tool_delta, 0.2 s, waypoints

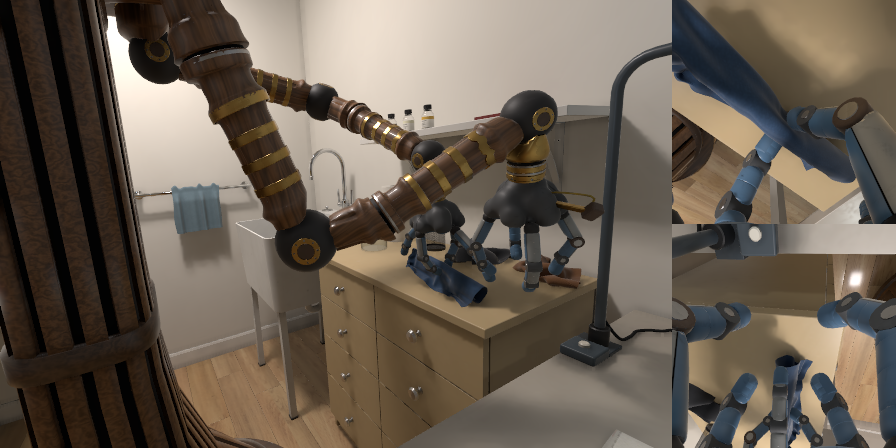R 346 225 629, 12 97 22, -95 5 30, 89, tips 0 -54 179, 54 0 179, 0 54 179, -54 0 179. L 252 286 834, 12 99 7, 86 -14 49, 13, tips 0 18 177, 140 0 161, 0 -15 176, -140 0 161. Base. Camera 494, -1 18 98, 100 7 0

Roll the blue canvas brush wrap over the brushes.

R500500500500501499500t500500500i500500500m500500500r500500500 L501504494497500500487t500496498i500500500m500505498r501500500 B501500500
